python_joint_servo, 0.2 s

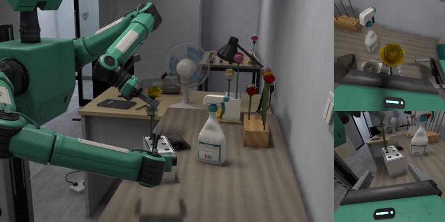R joints 81 53 -100 79 -13 74 -105, 602 -225 137, -24 94 -25, 97 25 2, 110. L joints 119 3 -108 113 -118 90 121, 555 -57 260, 80 14 -58, 16 -99 0, 5. Torso joints 584. Base. Camera 931 -1322 630, -24 93 -29, 97 26 1
right.servo_j([1.422, 0.927, -1.739, 1.374, -0.223, 1.300, -1.838])
right.gripper.move(0.110)
left.servo_j([2.071, 0.060, -1.891, 1.972, -2.061, 1.577, 2.109])
left.gripper.move(0.005)
torso.move(0.584)
base.move(0.000, 0.000, 0.000)

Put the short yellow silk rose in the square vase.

left.servo_j([2.033, 0.045, -1.923, 1.978, -2.103, 1.576, 2.147])
left.gripper.move(0.007)
